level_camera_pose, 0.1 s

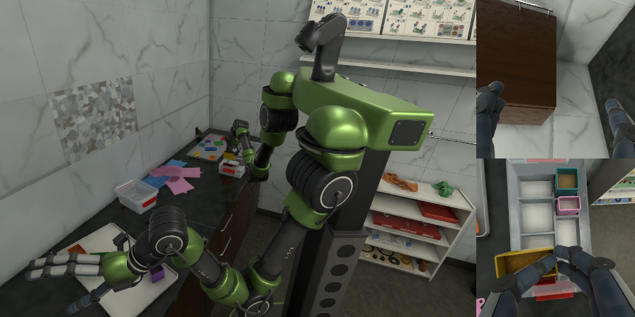R 20 733 1474, 19 94 27, 95 -10 -31, 0, tips 0 -7 144, 12 6 146, -12 6 146. L -317 466 310, -93 14 -33, 10 98 14, 126, tips 0 75 145, 12 -74 147, -12 -74 147. Base. Camera 866, 3 46 89, 100 -6 0
R505683619519594527595490469000t500500500i500500500m500500500 L421616328407514467510598514126t500500500i500500500m500500500 B500500500

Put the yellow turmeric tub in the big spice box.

R507685623521594527592490463000t500525485i500479488m500478487 L421617327407514467510598514126
